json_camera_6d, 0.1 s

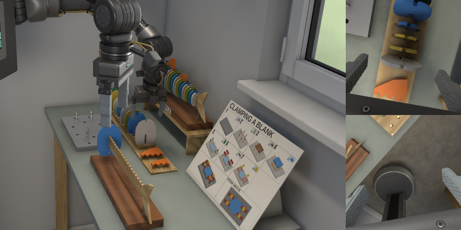R -125 -8 1067, -7 93 37, -19 35 -92, 110. L -99 -4 1871, -17 79 59, 92 -8 37, 101. Base. Camera 835, 7 -93 -37
{"right": {"position": [-0.125, -0.008, 1.067], "rotation": [0.979, 0.132, -0.155, -0.193, 0.349, -0.917], "gripper": 0.110}, "left": {"position": [-0.099, -0.004, 1.871], "rotation": [-0.341, -0.607, 0.718, 0.925, -0.080, 0.373], "gripper": 0.101}, "base": [0.000, 0.000, 0.000]}

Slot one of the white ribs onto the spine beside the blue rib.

{"right": {"position": [-0.125, -0.008, 1.067], "rotation": [0.979, 0.132, -0.155, -0.192, 0.349, -0.917], "gripper": 0.110}, "left": {"position": [-0.100, -0.001, 1.871], "rotation": [-0.342, -0.607, 0.718, 0.925, -0.080, 0.372], "gripper": 0.101}, "base": [0.000, 0.000, 0.000]}
